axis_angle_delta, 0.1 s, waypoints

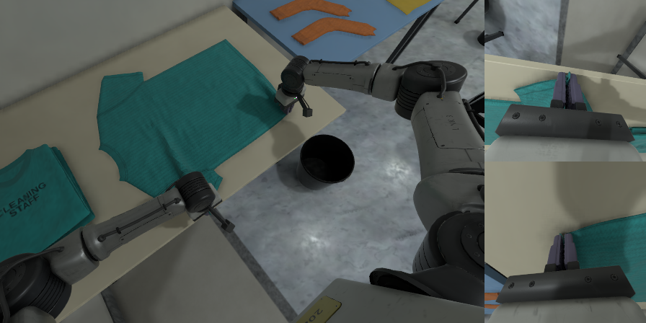R 518 -478 28, 0 0 -100, 0 100 0, 4. L 384 -33 34, 0 0 -100, 0 100 0, 5. Base. Head -37 66. Camera 207 -36 704, 32 -24 -92, -60 -80 0

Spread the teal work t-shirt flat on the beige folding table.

right position: -2.8 1.1 0.2; rotation: 0.24 -0.65 -0.73 0.3; gripper: 0.0
left position: -2.3 0.7 0.2; rotation: -0.46 -0.79 -0.40 0.3; gripper: 0.7
